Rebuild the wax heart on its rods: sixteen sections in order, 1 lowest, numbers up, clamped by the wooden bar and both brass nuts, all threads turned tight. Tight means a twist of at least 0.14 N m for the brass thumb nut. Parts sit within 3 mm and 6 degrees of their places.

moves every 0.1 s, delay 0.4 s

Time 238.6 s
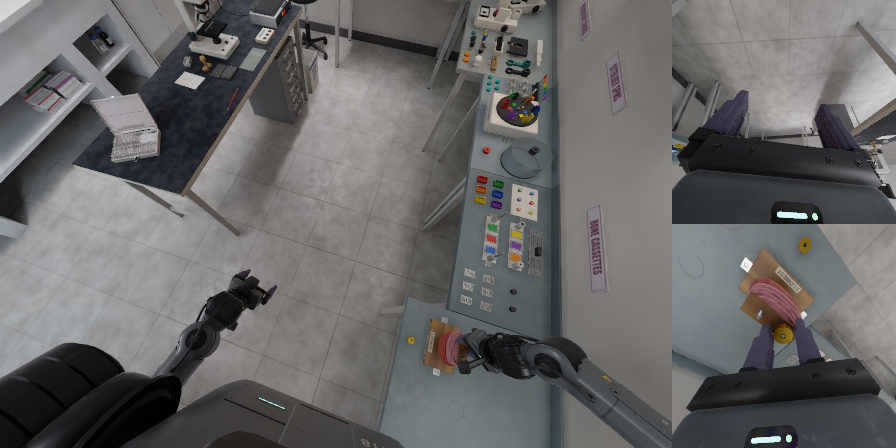C569 R595703230500600500445500583029e628584182 L433702278509590543414485549094e389623178

R500500500500444500500
R501500501500444500500
R500500499500445500500
R500500500501445500500
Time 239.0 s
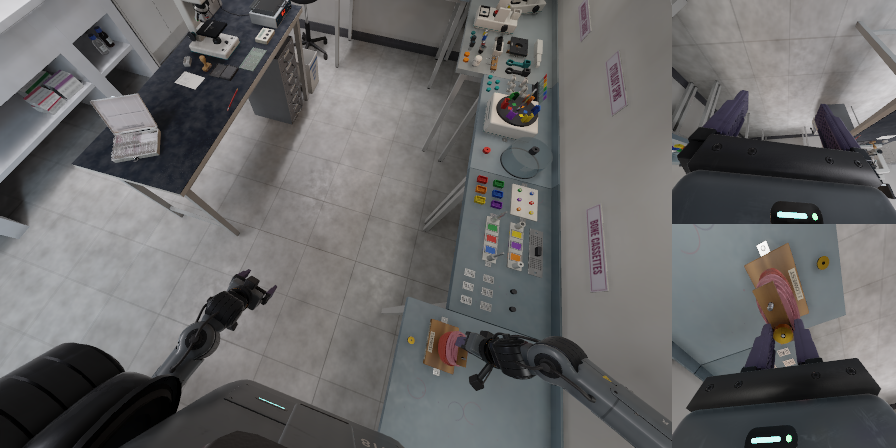C569 R595703230500600500409500541029e628584182 L433702278509590543414485549094e389623178

R500500500501444500500
R500500500500444499500e501498503
R500500500500444499500
R500499500500445500500
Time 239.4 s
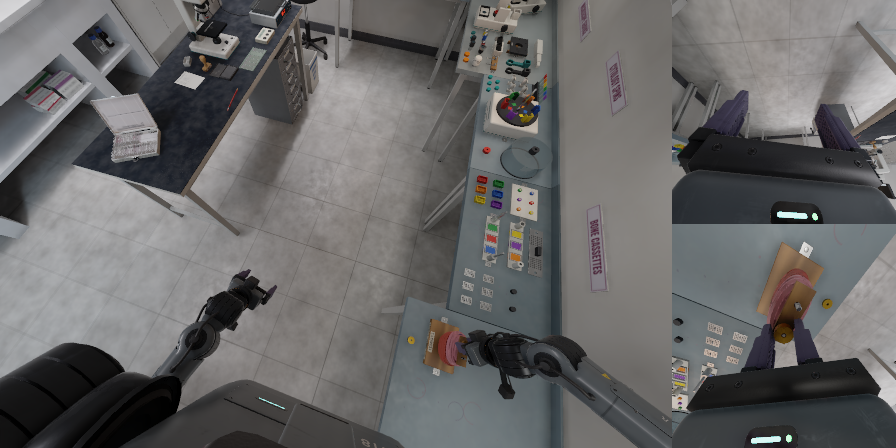C569 R595703230499600500409499459029e628583184 L433702278509590543414485549094e389623178

R500500499500445500500
R500500500500444500500e501497503
R500500501500444500500
R500500501501445500500
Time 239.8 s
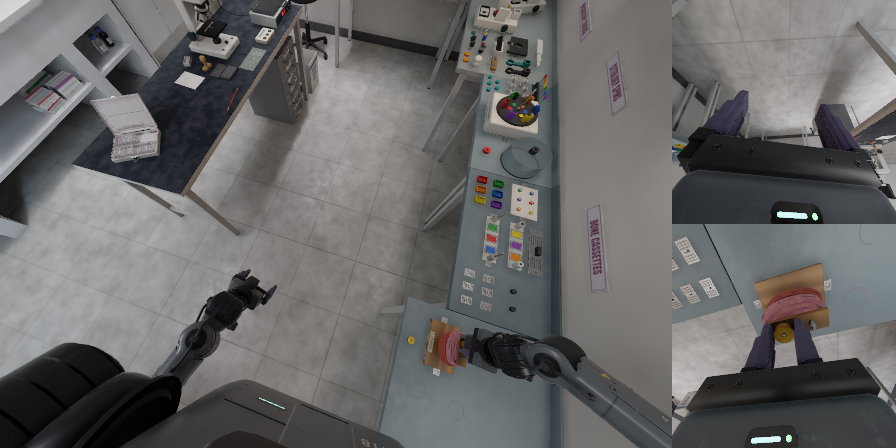C569 R595703230500600500471500404029e628583184 L433702278509590543414485549094e389623178

R500500499501445500500
R500499499500444500500
R500500500500444500500e501497504
R500500501501444500500
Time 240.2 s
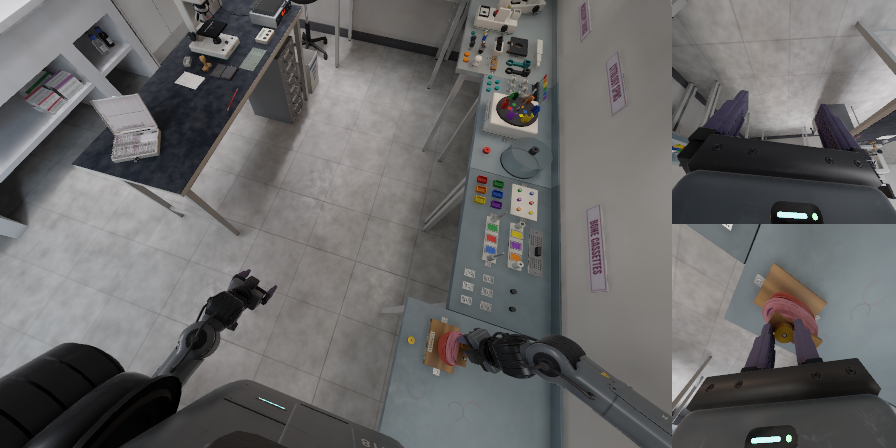C569 R595703230500600500552500415029e628582185 L433702278509590543414485549094e389623178

R500500501501445500500
R500500499500445500500
R500500500500444500500
R500500500500444500500
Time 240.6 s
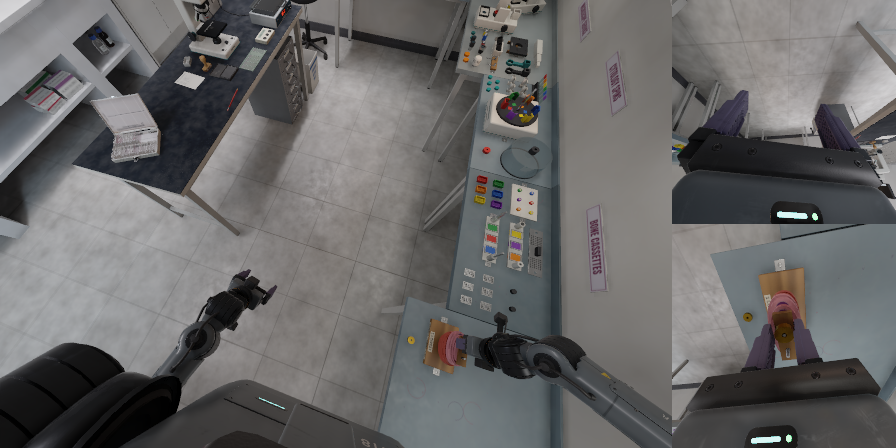C569 R595703230500600500596500472029e628582186 L433703278509590543414485549094e389623178

R500500500500445500500e501497505
R500500500501448500471
R500499501501468500500
R500500499500489500500
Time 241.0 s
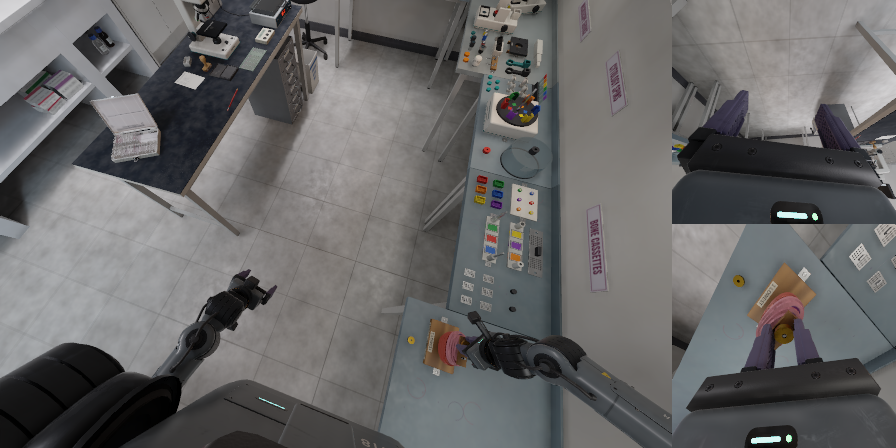C569 R595703230499600500578500562029e628581186 L433702278509590543414485549094e389623178

hold
hold
hold
hold
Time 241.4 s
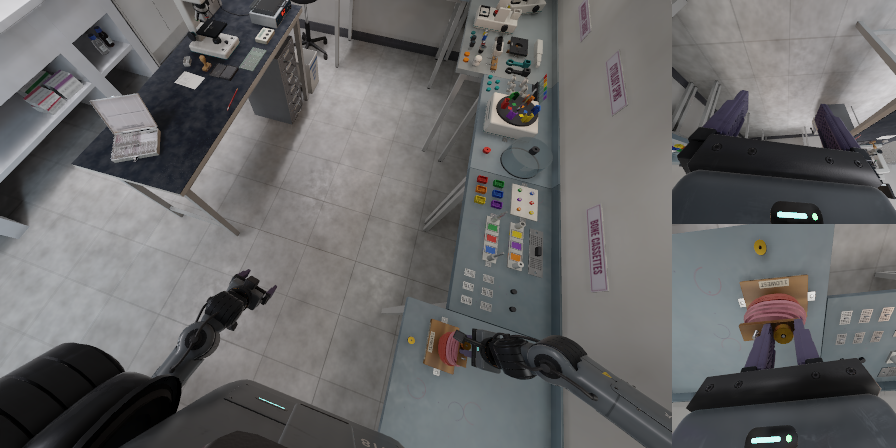C569 R595703230499600500521500598029e629580187 L433702278509590543414485549094e389623178

hold
R500500500500523500500
R500500500500547500500
R500500500499555500500
R500500500499556500500
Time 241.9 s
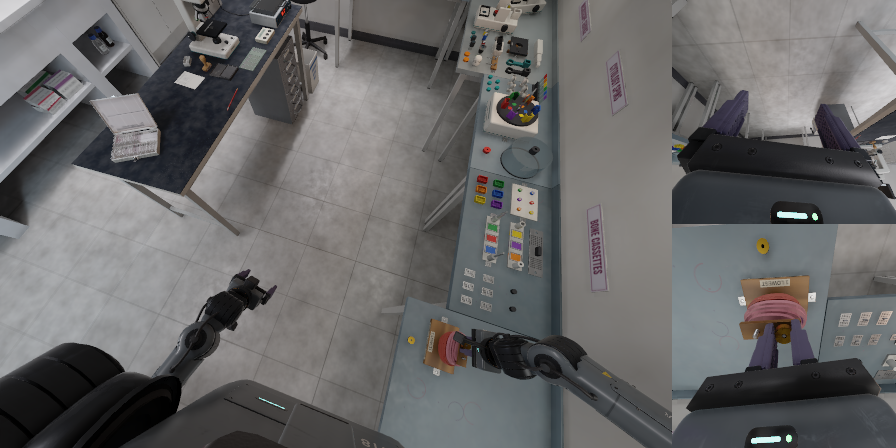C569 R595703230499600500519500598022e629580187 L433702278509590543414485549094e389623178

R500500500499556500500e500500501
R500500500499556500500
R500500500500555500500
R499500500500555500500
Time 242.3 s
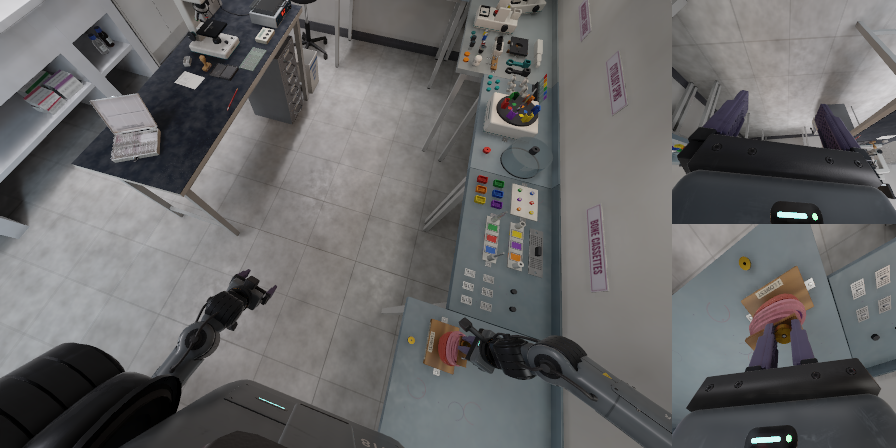C569 R595703230499600500568500573022e629581186 L433702278509590543414485549094e389623178

R499500500499556501500
R499500500500556501500
R499500500500555500500e500500500
R499500500500555500500
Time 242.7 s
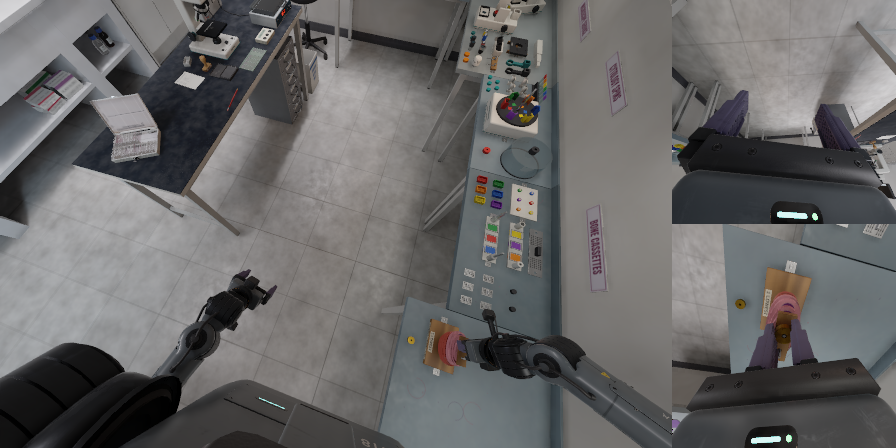C569 R595703230500600500600500508022e628582186 L433702278509590543414485549094e389623178

R499500500500556501500
R499500500500556501500
R498500500500556501500
R498500500500556501500
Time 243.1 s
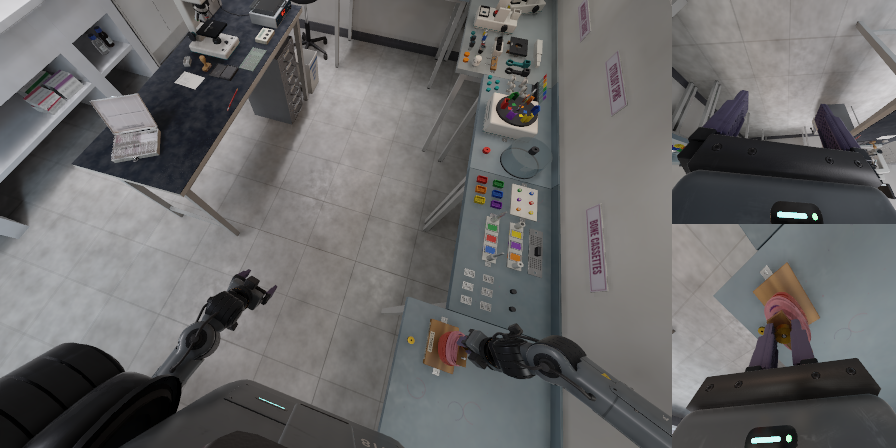C569 R595703230500600500565500424022e628582185 L433702278509590543414485549094e389623178

R498500501500556501500e500500502
R498500501500555501500
R499500501500555501500
R499500501500556501500
